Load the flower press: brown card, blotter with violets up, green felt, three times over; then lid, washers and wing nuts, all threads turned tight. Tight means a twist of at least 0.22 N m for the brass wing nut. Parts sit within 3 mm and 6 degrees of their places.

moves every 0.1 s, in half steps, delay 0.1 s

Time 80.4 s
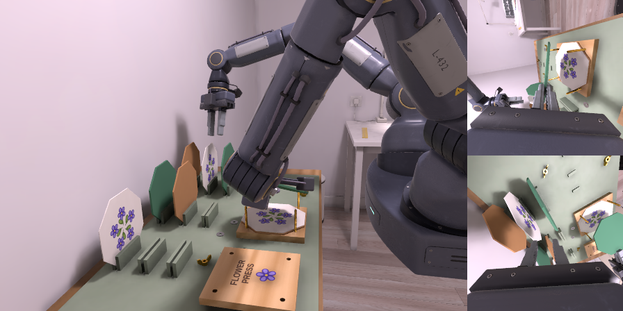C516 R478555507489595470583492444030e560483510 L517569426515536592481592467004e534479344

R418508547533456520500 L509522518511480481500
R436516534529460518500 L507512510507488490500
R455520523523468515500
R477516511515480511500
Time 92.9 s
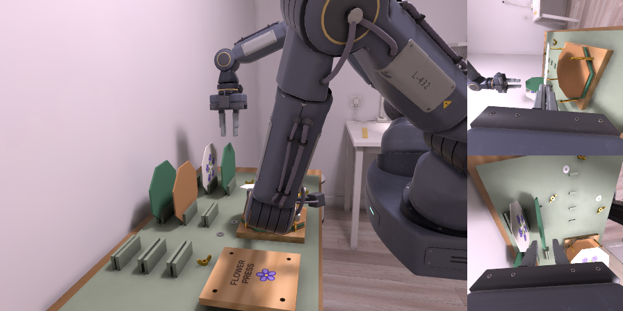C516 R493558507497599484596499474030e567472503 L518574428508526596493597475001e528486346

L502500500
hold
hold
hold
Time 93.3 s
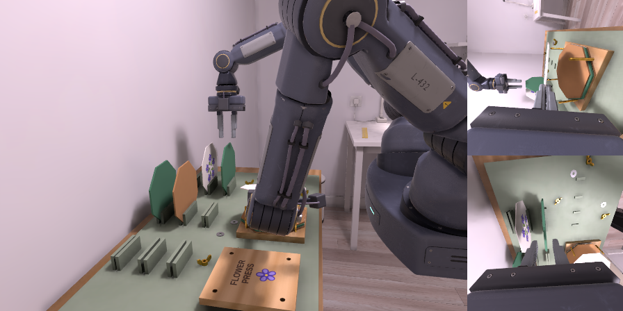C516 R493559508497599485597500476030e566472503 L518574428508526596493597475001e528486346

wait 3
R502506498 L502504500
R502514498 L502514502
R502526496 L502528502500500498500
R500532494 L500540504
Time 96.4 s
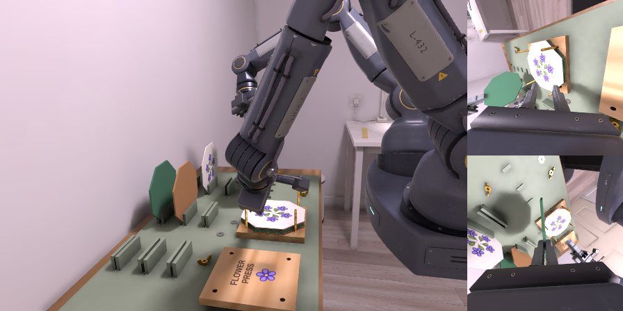C516 R515555490503577437565450443004e578468511 L511574426515571568452566442030e540467364

R545520443461540478500 L440430543482550529500
R543526444461540478500 L431434552482550529500
R539530444461540476500 L425444558484550529500
R533534444461540476500e489522525 L421452562484550529500e476522577
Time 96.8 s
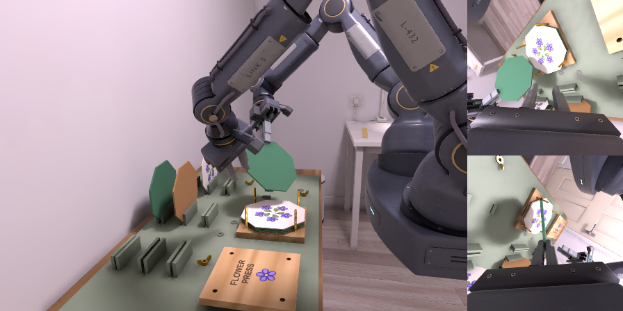C516 R522559480495560420542429444004e580469515 L499562435521582554425549455030e542464373

R527538444461540476500 L415460565484550531500e469534586
R519540449461540476500 L413470565482550531500
R511540453463538478500 L417482559484550531500
R506540458465538478500 L421492554484550531500
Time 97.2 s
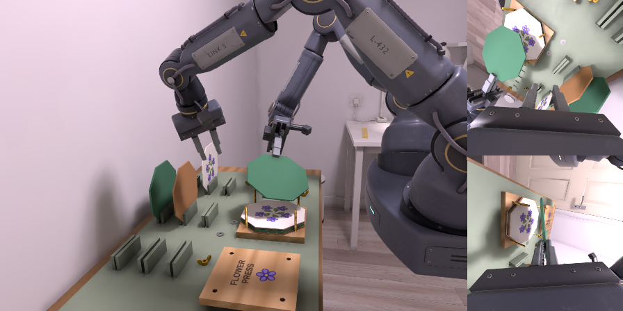C516 R527568469478537410514410459004e578475521 L482555448519592535405526482030e536471390

R502534466469532482500 L424504546484548531500
R499526476477524487500 L436512536486544529500
R499516484488514493500 L449518521487538523500
R500506492494506496500 L464518510491530519500
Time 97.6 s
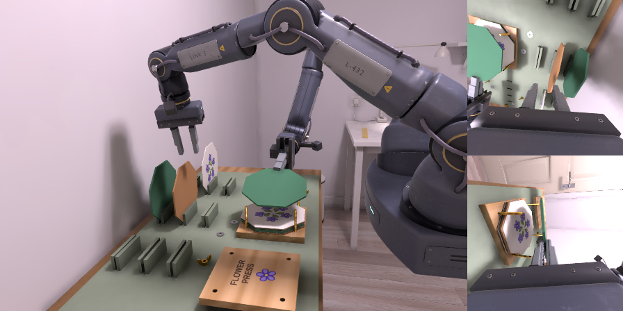C516 R527574462463523410496403477004e573487528 L467556457509598519401506514030e529485405

R502500496 L482512503495516512500
L494504500498506506500
L500500498500502502500
hold
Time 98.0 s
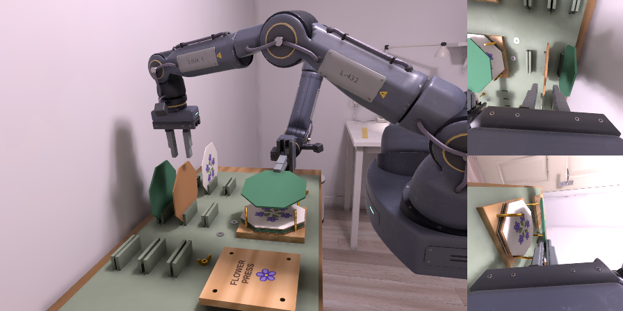C516 R527575462462521410494402479004e573489529 L464559459504599515403500524030e528491409

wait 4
R500498496
hold
hold
hold
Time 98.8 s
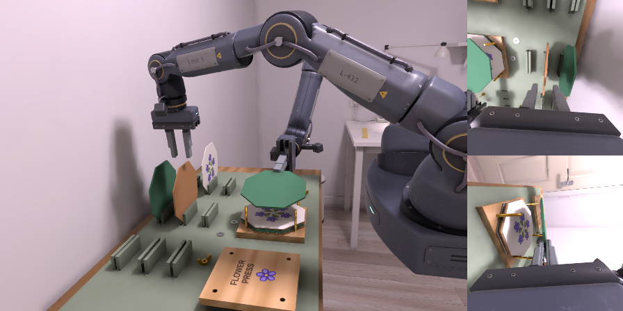C516 R526575462462521410495402479004e573489529 L464559459504599515403500524030e528491409

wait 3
R502504498 L502504498
R502514496 L502512500
R500528496 L504526502
R500540496 L504534502
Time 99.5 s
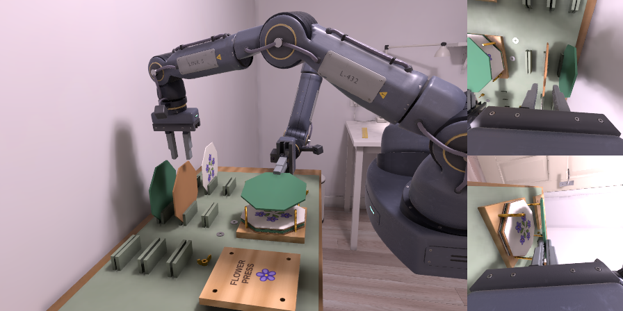C516 R526578461462521410495402479004e571492530 L464562459504599515403500524030e527491409

R500544494 L504532500
R500540494 L502522500
R500528496 L504512500
R502518498500502500526 L504504498500500500470
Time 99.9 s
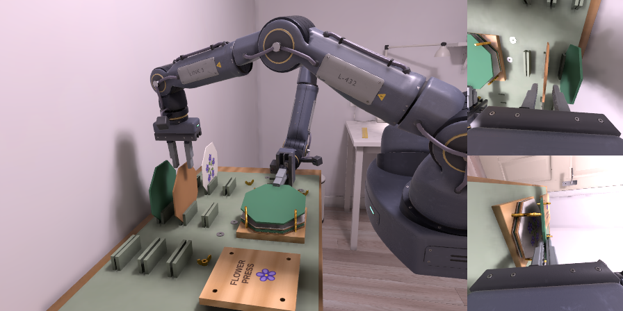C516 R526586461462521410495402479004e567500532 L464567460504599515403500524030e527493410

R502506498
R502500498500500500500
L502498498
hold
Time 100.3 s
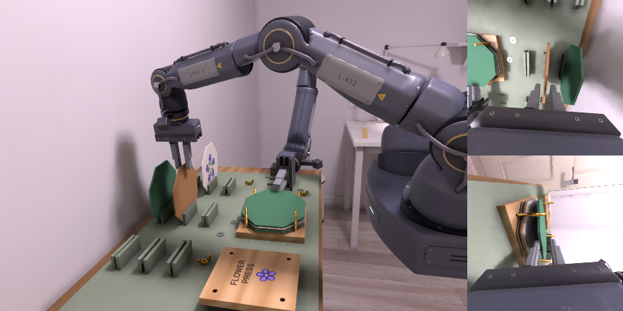C516 R526587461462521410495402479030e567501532 L464567460504599515403500524005e527493410

hold
R502500498502500500500 L502498498
R502502496508500498500 L502490498
R502502496518500497500 L502478498
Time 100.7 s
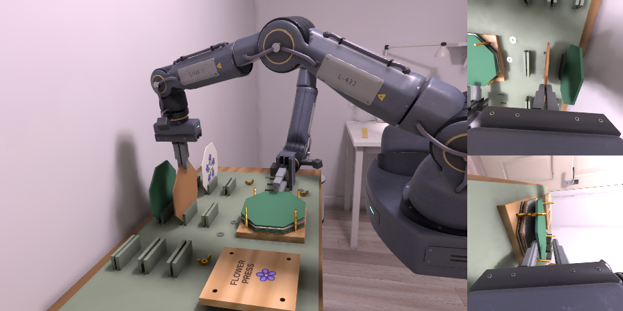C516 R526587461462522410494403478030e567501532 L464567460504599515403500524003e527493410

R500506494530500492500 L504460498
R500508494541500490500 L506448496502498498500
R502508496545500489500 L516448495506492492500
R502508500543500490500e503434444 L530456490509484483500
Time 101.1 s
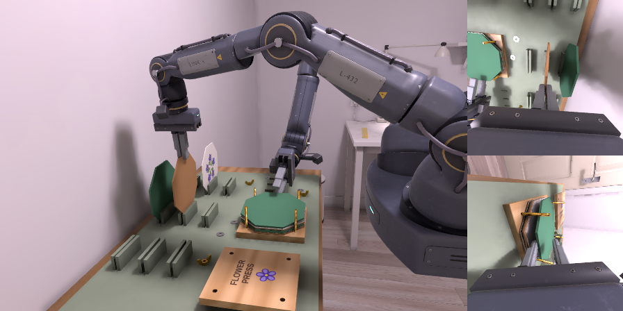C516 R526589460464544418489411457030e568491527 L464559459505599515403501523003e528491409

R505506510530500492500e502454458 L549470481515474475500
R505500518518498497500e507472478 L561480473520466469500
R507486524512492501500e513472485 L570488464522460463500
R507472524512486505500 L576496456522460461500
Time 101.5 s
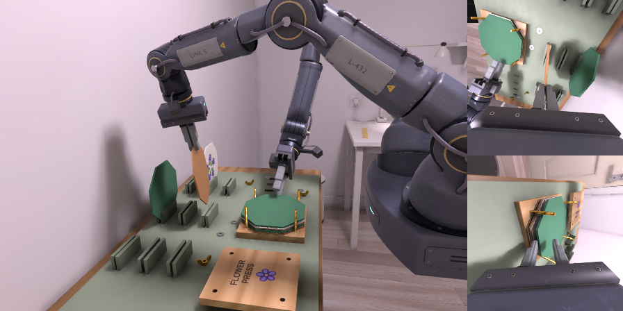C516 R527589464467561428487422439030e570479518 L476553455521593531402521501003e530480397

R500450528517474509500 L579500448524460461500e518452419
R492434533521462513500 L579506442524460461500e520460419
R476424541525454515500 L577512440524460461500e518470419
R465422552529452516500 L577516440524460461500
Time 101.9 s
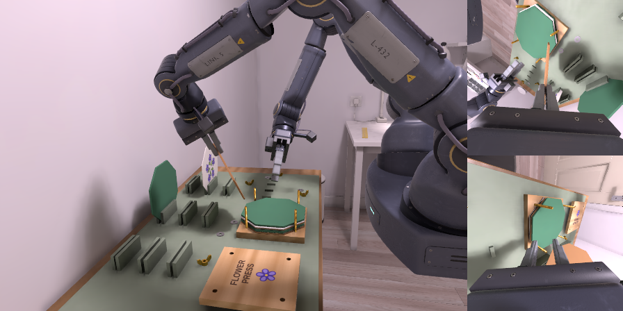C516 R524577471479569431510431428030e576468510 L492555443532578554415549480003e534471379

R451426561531450518500 L573520442524460461500
R442432565531450518500 L571526442524460461500
R432440570529450518500 L565532446524460461500
R426446572529450518500 L562534455524462461500
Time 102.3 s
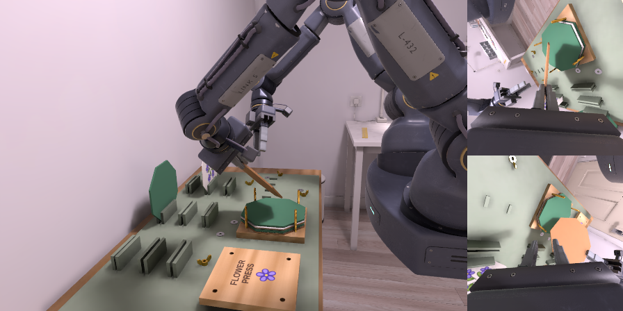C516 R514564482491580441540448424030e578465505 L505559433533560573437571470003e536469367

R422456572529450518500 L552536465524462461500
R420466569531450518500 L545538474522460463500
R418476567531450518500 L537542486522460463500
R419486561529450518500e437550485 L528542496522464465500e462556472
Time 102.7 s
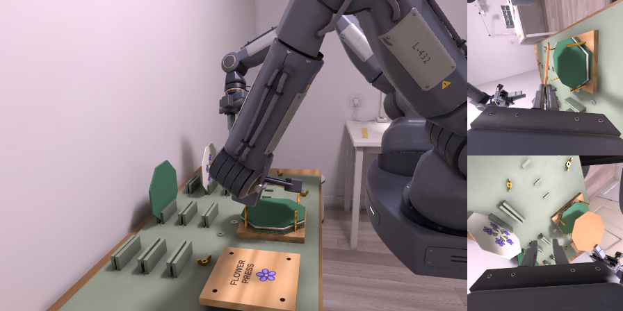C516 R496555499499592460574474438030e566472502 L516568426520536591473592470003e532477353

R425498556529450518500 L516534505518470471500
R431508548529452518500 L509526510513478477500
R444516535525458517500 L504514508507488488500
R457520524521464515500 L504506506504494494500
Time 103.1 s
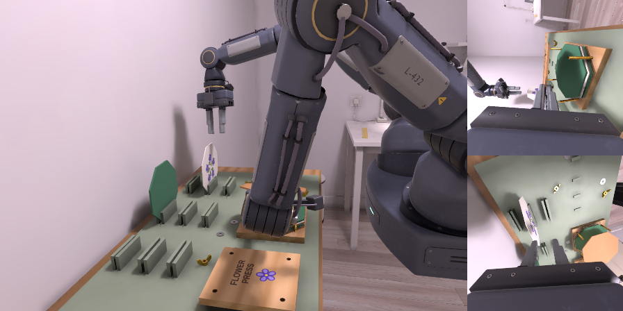C516 R483555509499597477592491461030e558479500 L518574427510524597493597477003e527485350

R475516513515476509500
R486510507508488506500
R496506502504496504500
hold
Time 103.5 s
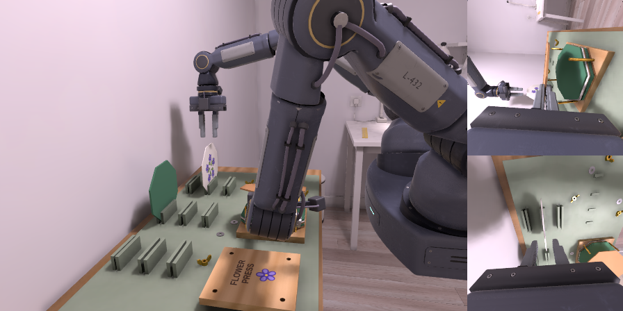C516 R477559511497599485597499475030e553484499 L518574428509523597495597478003e526487350

hold
R502498500500500500500
hold
hold
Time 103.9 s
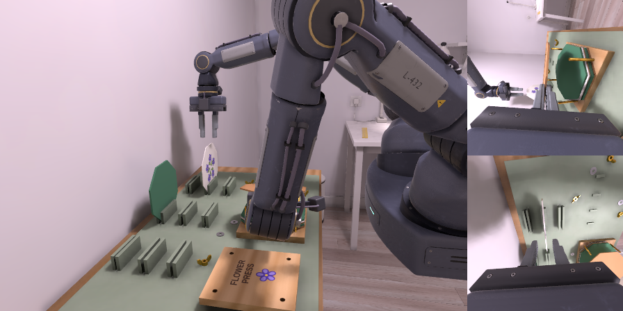C516 R477559511496599485597500475030e553484499 L518574428509523597494597477003e526486350

hold
hold
hold
R504498502 L502500500
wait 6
R502504498 L502504500
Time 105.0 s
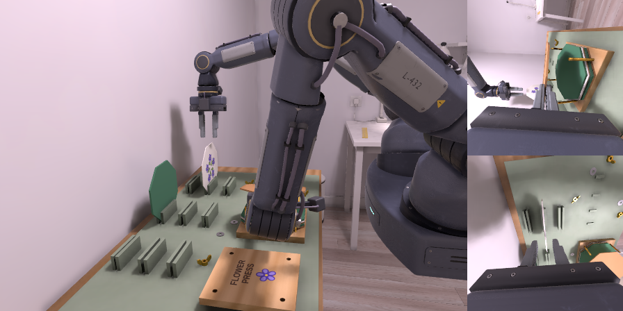C516 R477559512496599485597500475030e554484499 L518574428509523597494597477003e526487350

R502512496 L502514500
R502526496 L502528502
R502534494 L502540504
R502532496 L502540504
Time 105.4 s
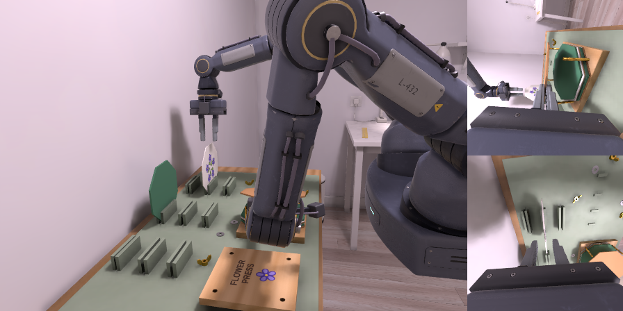C516 R477563511496599485597500475030e553485499 L518578428509523597494597478003e524490350

R502524496 L502536502
L504522502
R504502498500500500470 L504512502500498500527
R504498500 L502502500
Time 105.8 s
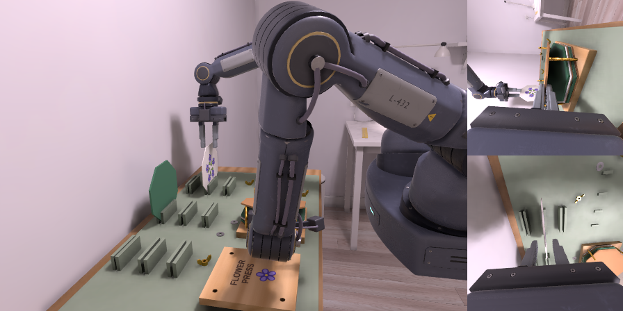C516 R477567510496599485597500475030e552486499 L518585429508523597495597478003e520497350

hold
hold
hold
hold
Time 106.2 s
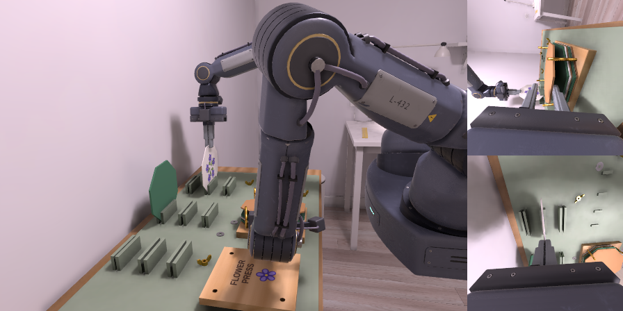C516 R477567510496599485597500475001e552486499 L518585429508523597495597478030e520497350

R502498500
R502490500 L502502502492500502500
R502478500 L502504502482500505500
R504460500 L502508504468500508500
R508448498498502498500 L502510504461500510500
